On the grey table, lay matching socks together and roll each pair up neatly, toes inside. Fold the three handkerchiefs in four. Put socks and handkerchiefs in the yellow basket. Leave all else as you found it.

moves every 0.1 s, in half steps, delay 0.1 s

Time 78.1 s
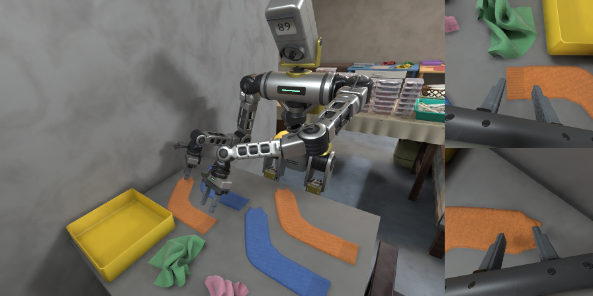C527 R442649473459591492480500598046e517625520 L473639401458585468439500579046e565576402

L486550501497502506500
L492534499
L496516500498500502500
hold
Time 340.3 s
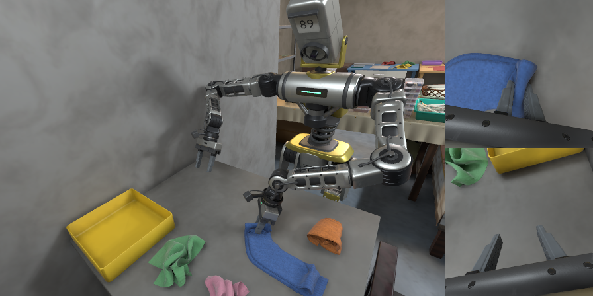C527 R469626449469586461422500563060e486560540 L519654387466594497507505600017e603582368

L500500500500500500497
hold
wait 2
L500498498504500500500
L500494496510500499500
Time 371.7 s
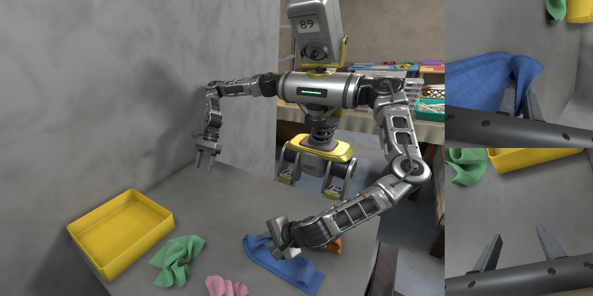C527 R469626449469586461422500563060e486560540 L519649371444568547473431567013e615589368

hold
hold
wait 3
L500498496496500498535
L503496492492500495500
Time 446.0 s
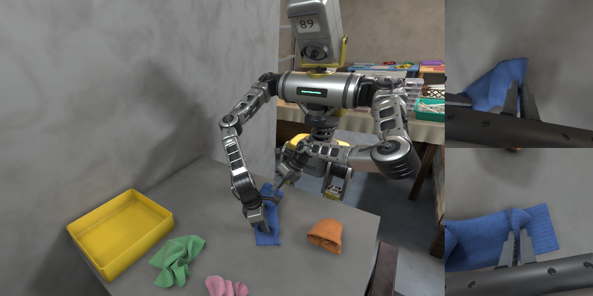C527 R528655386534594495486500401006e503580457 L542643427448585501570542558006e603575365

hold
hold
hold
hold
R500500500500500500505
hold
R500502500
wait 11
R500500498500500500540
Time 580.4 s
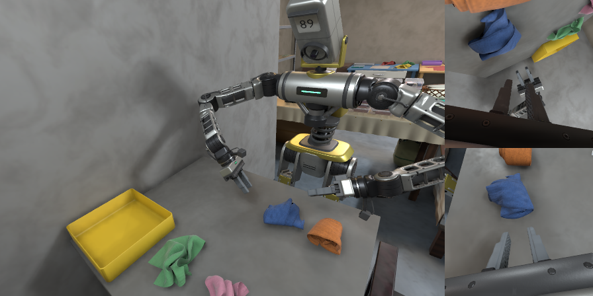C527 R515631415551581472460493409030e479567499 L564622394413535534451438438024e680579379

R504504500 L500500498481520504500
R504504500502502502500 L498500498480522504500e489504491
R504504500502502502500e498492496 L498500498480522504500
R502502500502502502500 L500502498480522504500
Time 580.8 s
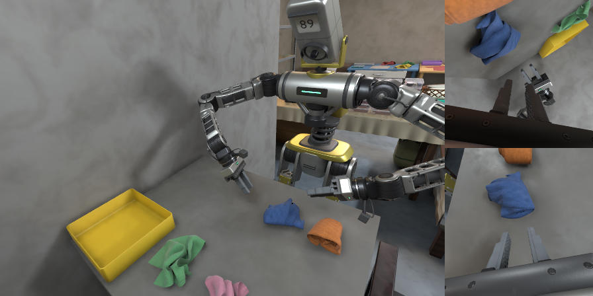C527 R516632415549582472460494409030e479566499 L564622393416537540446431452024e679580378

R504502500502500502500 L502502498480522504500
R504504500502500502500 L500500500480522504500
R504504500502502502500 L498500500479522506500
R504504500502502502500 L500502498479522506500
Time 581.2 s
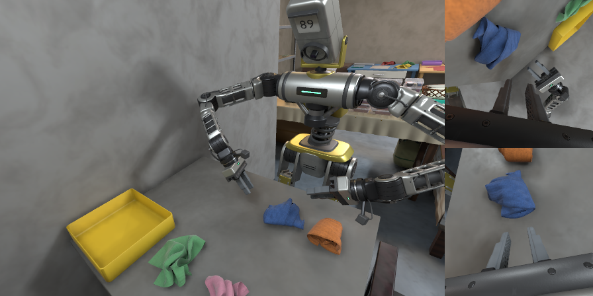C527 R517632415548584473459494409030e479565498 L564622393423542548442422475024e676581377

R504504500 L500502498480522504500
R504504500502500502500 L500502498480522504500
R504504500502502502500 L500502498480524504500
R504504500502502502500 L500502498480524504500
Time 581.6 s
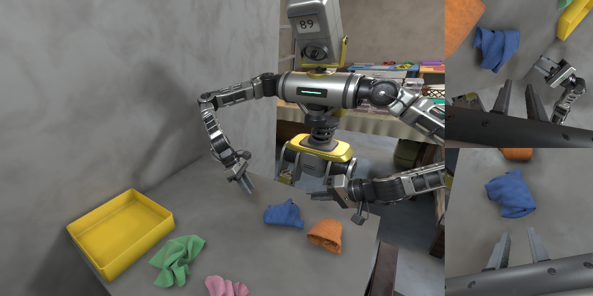C527 R517633415546585474458495409030e479565497 L564622393430547554443418498024e673583375

R504504500502500502500 L500502498480522504500
R504504500502500504500 L500502498480522504500
R504504500 L500502498480522504500
R504504498502502502500 L500502500479522506500
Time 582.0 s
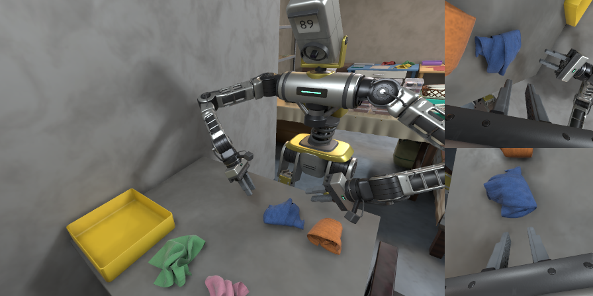C527 R518634415544586475458495409030e479565496 L564623392438554557447418520024e669585374

R504504500502502502500 L500502500479522506500
R504504500502502502500 L500504498480522504500
R504504500502502502500 L498504498480522504500
R504504498502502502500 L500504498480522504500
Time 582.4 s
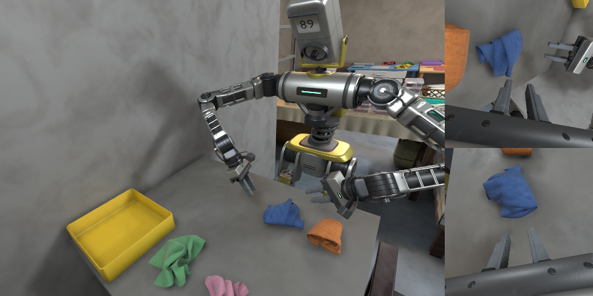C527 R519635415542587475457495410030e479565495 L564624392445560558455420541024e666586372

R506504499502502502500 L500504498480522504500
R506504501504500502500 L500506498480522504500
R504504500504500502500 L500506498481520504500
L500504498488512503500
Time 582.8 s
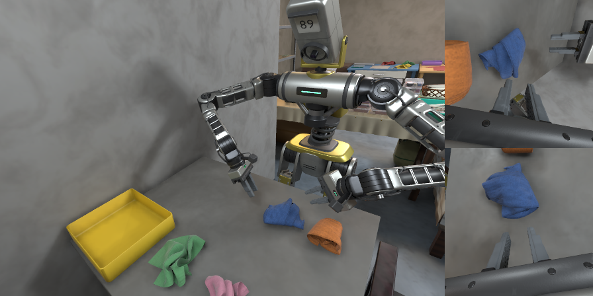C527 R520636415541588476456496410030e479565494 L564624392452567557465426557024e662587370

hold
hold
R502502500500502502500 L500502498492510501500
R504504498502502504500 L500506498483520504500
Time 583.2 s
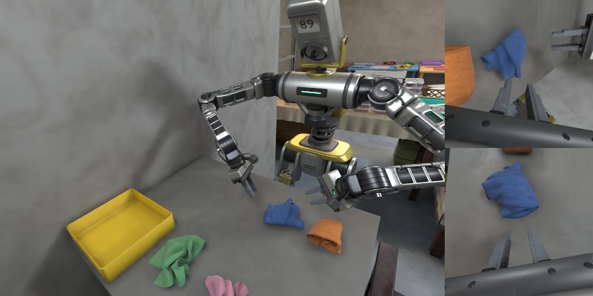C527 R520636415540589477456497410030e479564493 L564625391455570556469429564024e661587370

R506504499 L500510498479522506500
R506504501504502502500 L500510496480522504500
R506504501 L500510498480522504500
R504506498502502502500 L500510498480522504500
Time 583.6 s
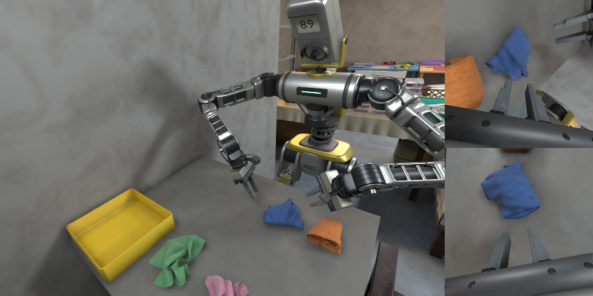C527 R521637415538590478455497411030e479564492 L564627391460575552482438576024e658587369

R506506501502502504500 L502510498480522504500
R506506501 L500510496480522504500
R506506501504502502500 L500512498479522506500
R504508500504502502500 L500512498479522506500
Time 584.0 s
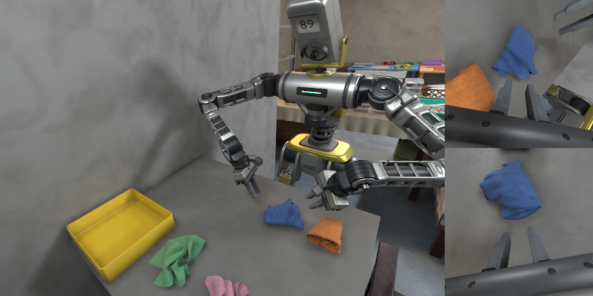C527 R523638415536591478454497411030e479564491 L564629390466582546497450586024e655588368

R506506501 L502514498480522504500
R506506501502502502500 L500514498480522504500
R506508501504502504500 L500514498478522504500
R506510499504502504500 L500514498478522504500
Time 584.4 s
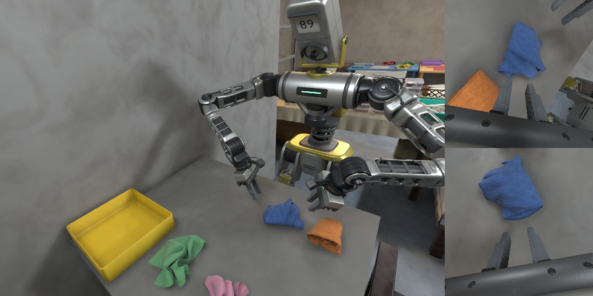C527 R524640415534592480452498412030e480564489 L564632390470588537516466593024e653588368

R506510501504502504500 L500516498480522504500
R506512501504502504500 L500518498480522504500
R506514501504502504500 L502520498479524506500
R506516501504502504500 L502522498479524506500
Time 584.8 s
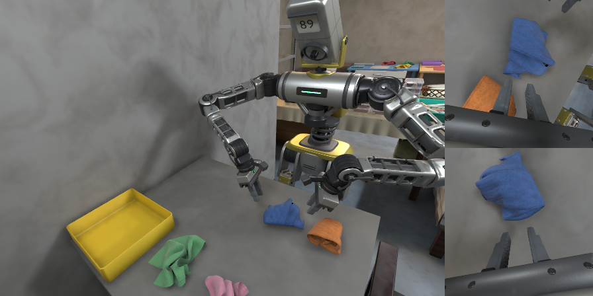C527 R525642415530594482451499413030e481565486 L564636389473592528532482593024e651589367

R506518503504502502500e503500488 L502528498480522504500
R506520501504502502500 L500530500481520504500
R504522498502502504500 L500534500483516504500
R504526500 L500538500488512503500e498504504
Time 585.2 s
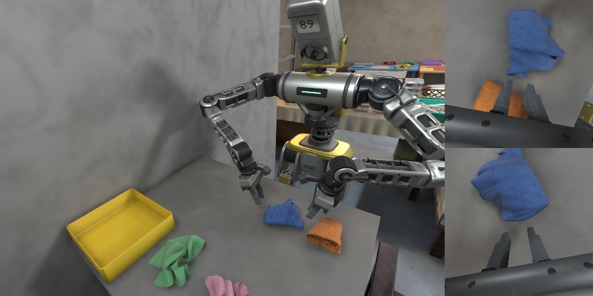C527 R526645415528595484450500413030e481565484 L565641389473594519546495589024e651590368

R504534502502500500500 L500550500
R504540500502500500500 L500558498498502500500
R502534500 L500548500
R502522500 L500530500
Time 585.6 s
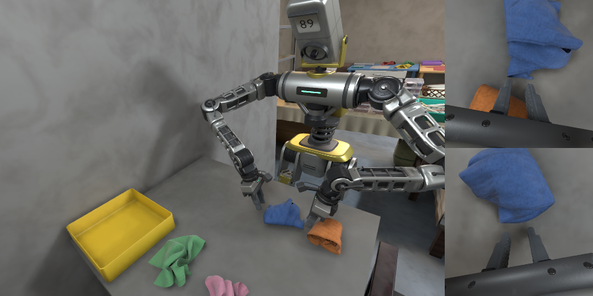C527 R527654415527595485450501414030e483569482 L565653389474595516551500586024e650592370

L500514500
hold
L500500500
hold
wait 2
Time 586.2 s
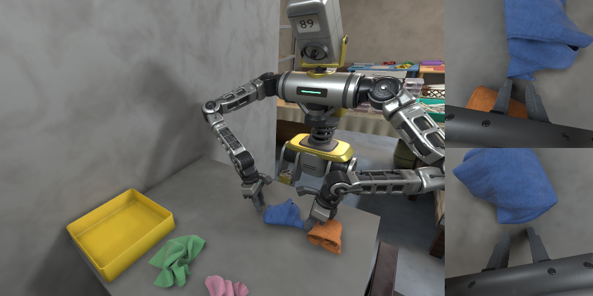C527 R527655415527595485449501414030e484571481 L565655389473595516551500586024e650594371

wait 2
L498500502
R500502498 L496500504
R502502498 L489500505
L487502509
R504500498 L485502511
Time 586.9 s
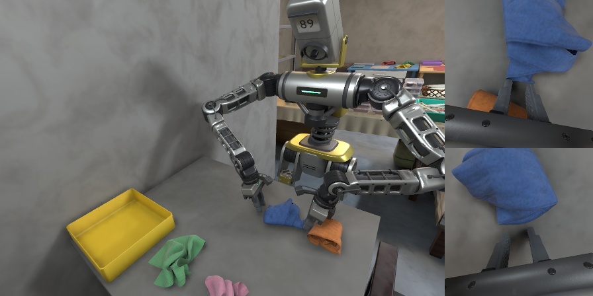C527 R528656415527595485449501414030e484571481 L564655390473595516551500586024e649594371

R504500496 L485500513
L485500511
R502502496 L485500511
R504502496 L485500511
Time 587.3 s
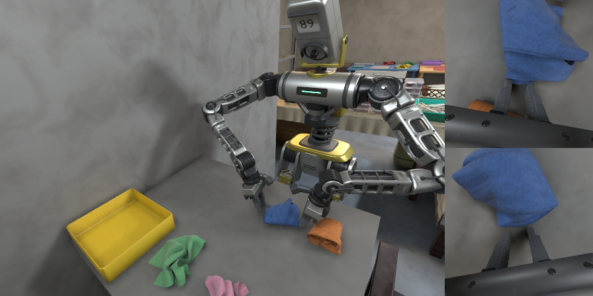C527 R528656415527595485449501414030e484571480 L560656392474595516551500586024e646596371

R504500496 L485500511
L485500511
R502500496 L485500511
R502500496 L485500511
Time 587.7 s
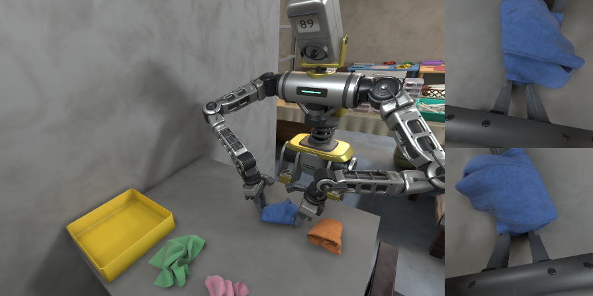C527 R529656414527595485449501414030e484571480 L557656395474595515551500586024e642598372

R504500496 L485500511
R502500496 L487500511
R502500496 L487500513
R502500496 L489500509
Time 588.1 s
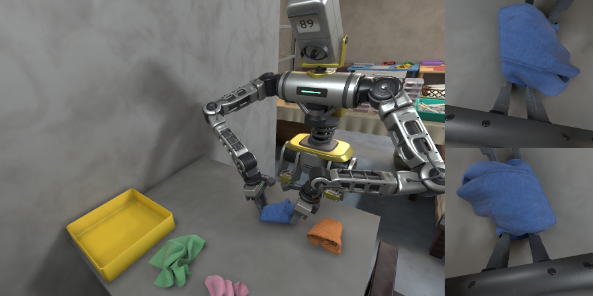C527 R530656413527595485449500414030e485571479 L554656397474595515551500586024e639599373

L493500505
hold
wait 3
L498500502
L496502504
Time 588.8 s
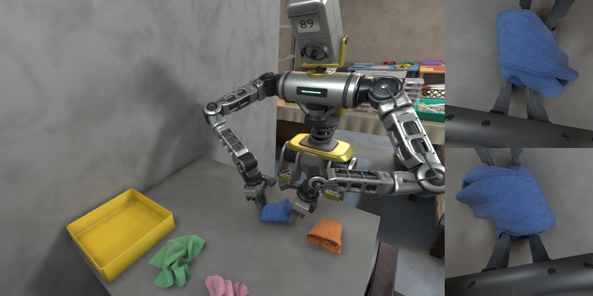C527 R530656413527595485449501414030e485572478 L552656398474595515551500586024e637600373

L491502507
L489500511
L489500509
L493500507
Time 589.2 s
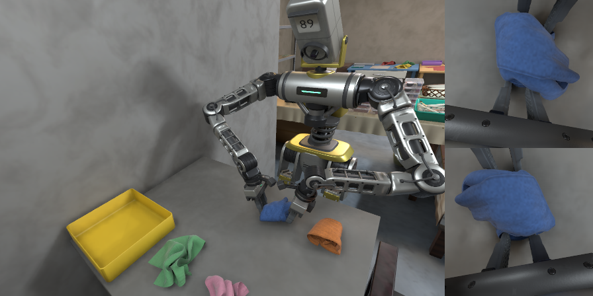C527 R530656413527595485449501414030e485572478 L551656399474595516551500586024e635601374

hold
hold
hold
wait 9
R496498504500500500540 L507500495
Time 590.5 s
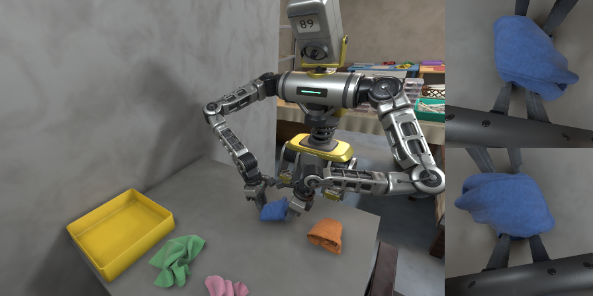C527 R530656413527595485449501414030e485572478 L550656400474595515551500586024e635601374

R489496509500500500540 L513498487
R481490514498500500540 L522492480
R478484516498500502540 L528484477
R487476513496498504540 L524472478
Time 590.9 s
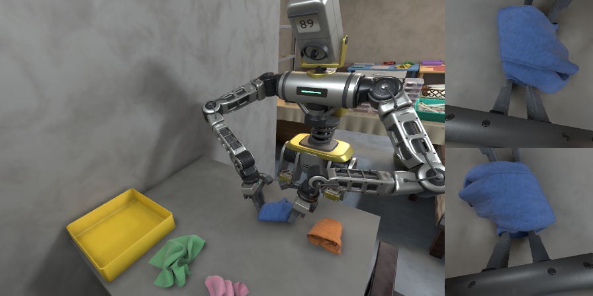C527 R528655414527595485450500414030e484571481 L553655398473595515551500586024e638600373

R495468508492496503540 L514460481
R499462506491496505540e488474517 L504450480
R502460504491498505534e491474513 L498444478
R506466505491498505500e493480513 L498446476500496500500
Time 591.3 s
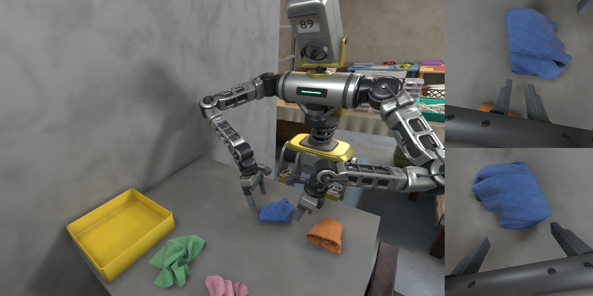C527 R526647417524595480452493413109e481566485 L556646393473595515551500586024e641595370

R506470505491498505500e495484512 L500452476502490502500
R508474505491498507500 L499458474502482504500
R510476503491498507500 L497462468502476504500
R512480501491498507500 L495464465502472504500
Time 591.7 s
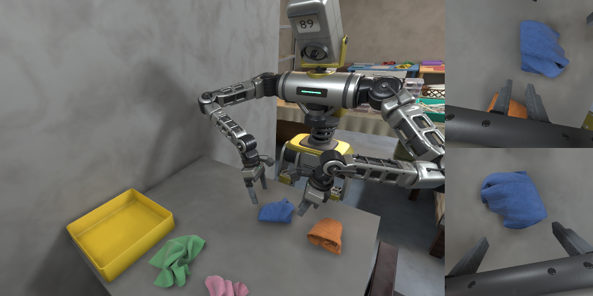C527 R527641417520594474453486413109e480563488 L556636388471595514545500590024e643591367

R514480497491498509500 L494466463502472504500
R518482498493498509500 L490468459501472506500
R520486498493498507500 L490470457501474506500
R516492498493498505500 L491480467502480504500
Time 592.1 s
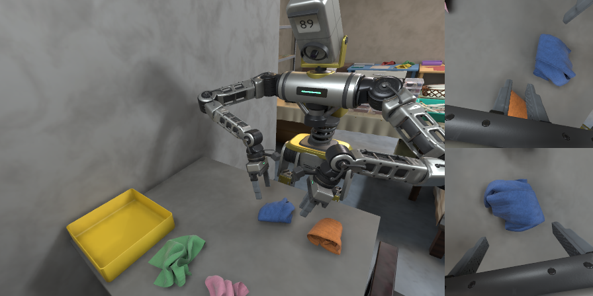C527 R531637417514594468456477413109e480561488 L554628379464593508523501597024e645589366

R510496499496498504500 L494488479502488502500
R504498498 L497496490500494500500
hold
L500500500500500500500
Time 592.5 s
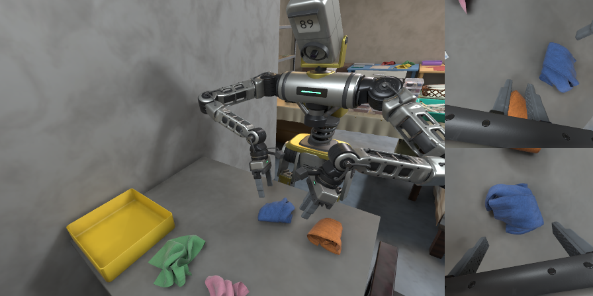C527 R533636417512593466457474414109e480562487 L553626375463593505515500599024e645588365

hold
R502500500
R506502501
R514502499498500502500
R526506499493500505500
R536510498489498505500
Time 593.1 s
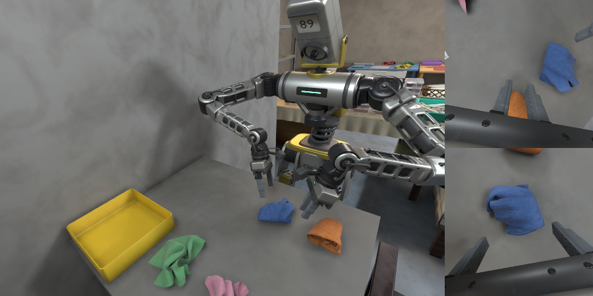C527 R534636417512593465457473414109e480562486 L553626375463593506515500599024e645588365

R536514498489498505500
R530516497489500505500
R520522496492500503500
R513526495496498502500
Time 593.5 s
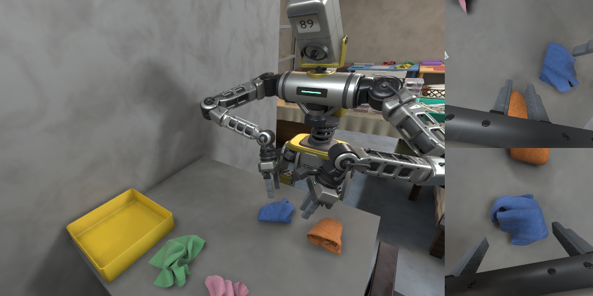C527 R541639416508590458459465416109e483568482 L553626375463593506515500599024e645588365

R507534495e509518489
R506542497500500502500e511524489
R504538498e511522491
R503528494
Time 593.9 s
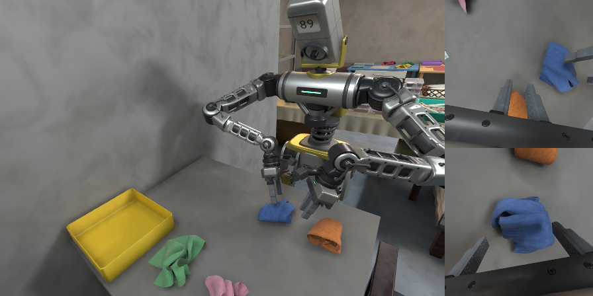C527 R543646415508590457460463416109e485573480 L553626375463593506515500599024e645588365

R496516481500500498500
R489508473502500498500
R485502472506500497500
R488504479511500495500
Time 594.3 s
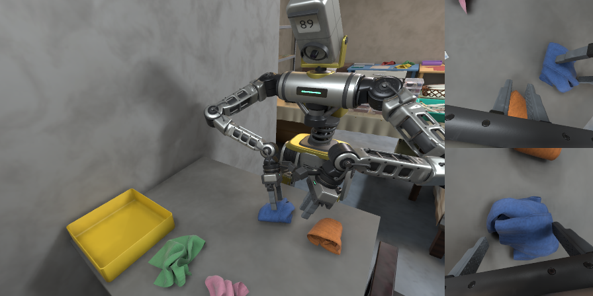C527 R543650412508590457460464416109e486574478 L553626375463593506515500599024e645588365

R493508485517500494500
R497512490521500490500
R497514494521500488500
R496514496521500490500
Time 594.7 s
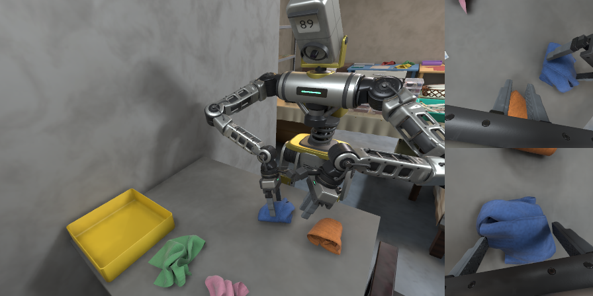C527 R541652408513594468458476412109e487571473 L553626375463593506515500599024e645588365

R498514498521500490500
R500512498521500490500
R500508500517500492500
R502506500511500495500
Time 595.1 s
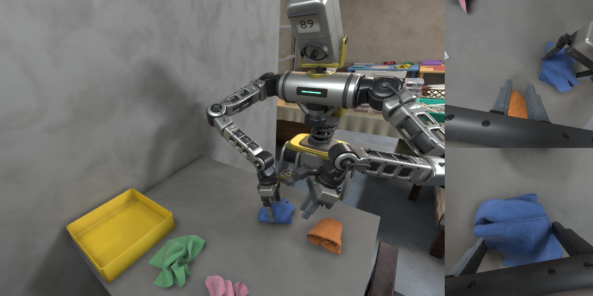C527 R540655408520596483457493410109e489571469 L553626375463593506515500599024e645588365

hold
hold
hold
hold
hold
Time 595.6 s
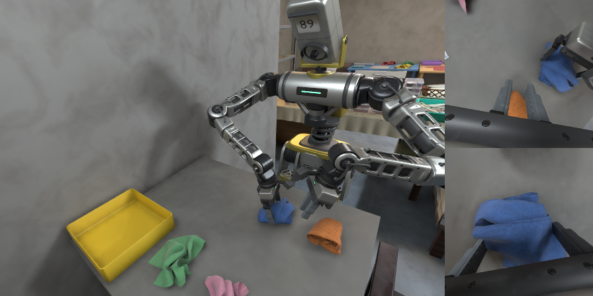C527 R541656408522597487457498410110e490572468 L553626375463593506515500599024e645588365

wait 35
R500500500500500500497
hold
R498500500500500500497
hold
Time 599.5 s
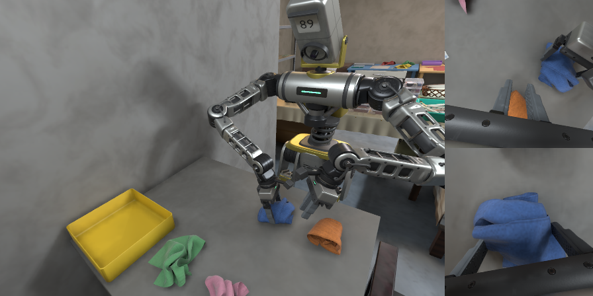C527 R541655408522597487457498410107e490572468 L553626375463593506515500599024e645588365

R500500500500500500497
R500500500
R500500500500500500497
hold
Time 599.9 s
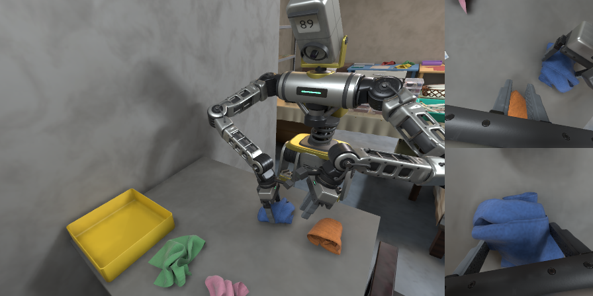C527 R540655408522597487457498410101e490572468 L553626375463593506515500599024e645588365

R500500500500500500497
hold
R500500500500500500497
hold
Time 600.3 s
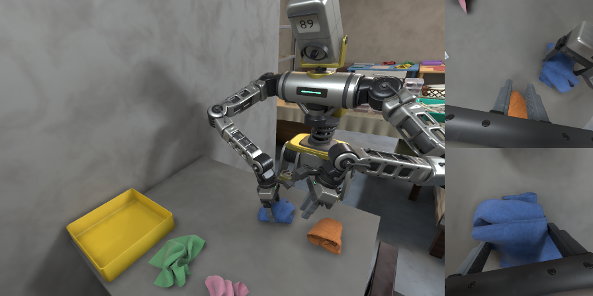C527 R540655408522597487457498410095e490572468 L553626375463593506515500599024e645588365

R500500500500500500497
hold
R500500500502500500497
hold
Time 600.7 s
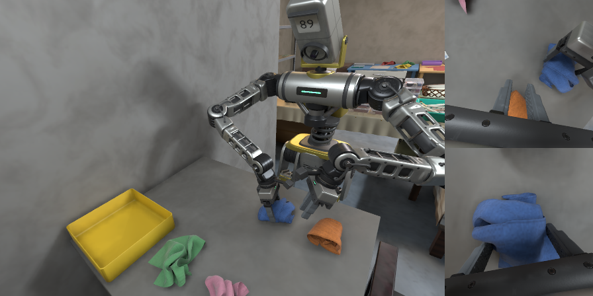C527 R540655408522597487457498410089e490572468 L553626375463593506515500599024e645588365

R500500500500500500497
hold
R500500500500500500497
hold
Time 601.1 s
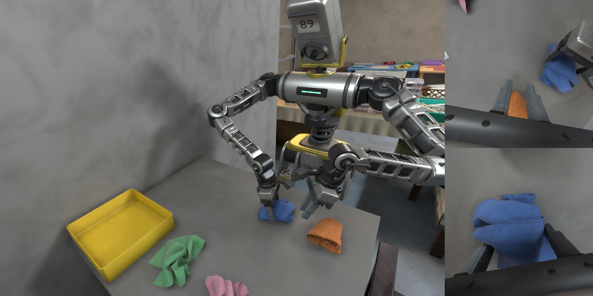C527 R540655408522597488457498410083e490572468 L553626375463593506515500599024e645588365

R500500500500500500497
hold
R500500500500500500497
hold
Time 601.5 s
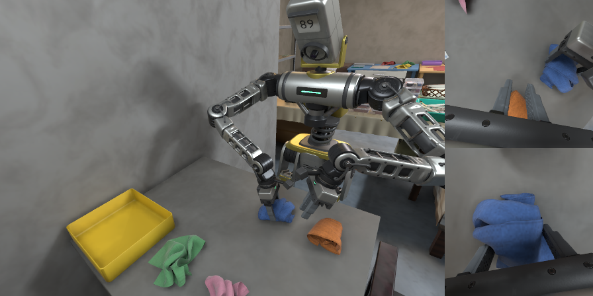C527 R540655408522597488457498410077e490572468 L553626375463593506515500599024e645588365

R500500500500500500497
hold
R500500500500500500497
hold
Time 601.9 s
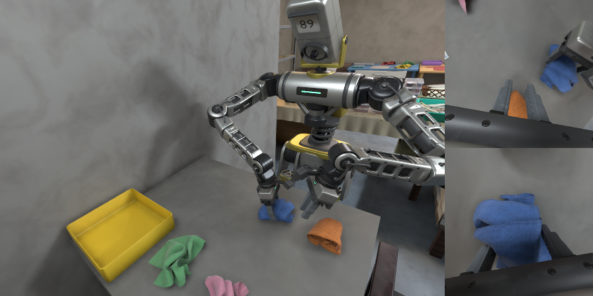C527 R540655408522597488457498410071e490572468 L553626375463593506515500599024e645588365

R500502500500500500497
hold
R502500500500500500497
hold
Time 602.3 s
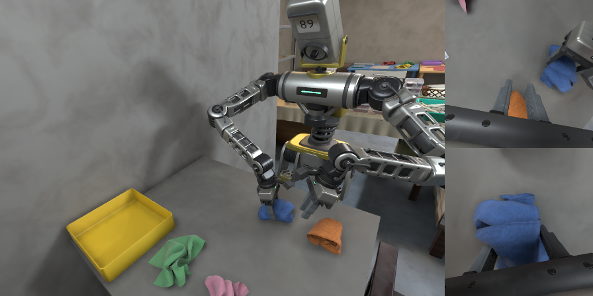C527 R540656408522597488457498410065e490572468 L553626375463593506515500599024e645588365

R500500500500500500497
hold
R500500500500500498497
hold
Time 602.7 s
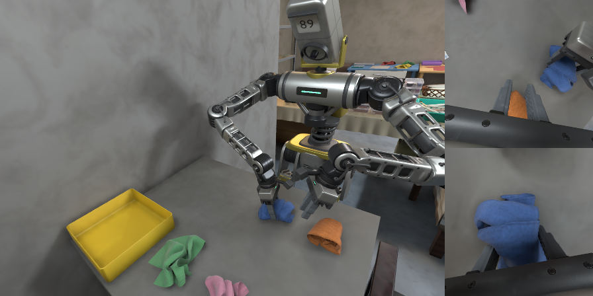C527 R541655408522597487457498410059e490572468 L553626375463593506515500599024e645588365

R500500500500500500497
hold
R500500500500500500497
hold
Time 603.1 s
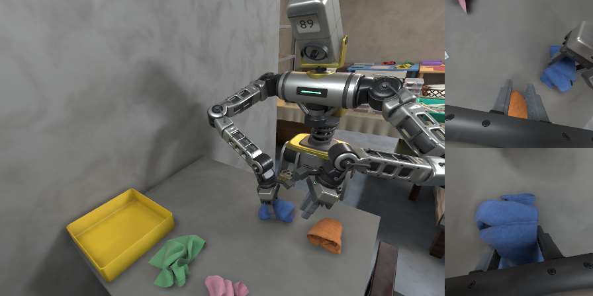C527 R541655408522597487457498410054e490572468 L553626375463593506515500599024e645588365

R500500500500500500497
hold
R500502500500500500497
hold
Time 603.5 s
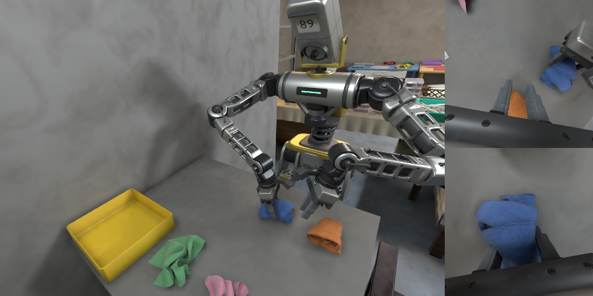C527 R541655408523597487457498410048e490572468 L553626375463593506515500599024e645588365

R500500500500500500497
hold
R500500500500500500497
hold
